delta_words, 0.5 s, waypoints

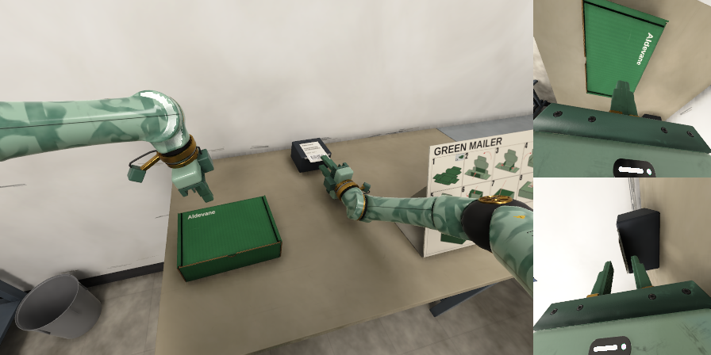R 199 491 598, -33 0 94, 0 100 0, 33. L -136 378 343, 20 98 7, -28 -1 96, 0. Base. Camera 569, 0 68 73, 100 0 0

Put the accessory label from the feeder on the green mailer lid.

R left 2 away 11 tipaway 0 close 33 L right 0
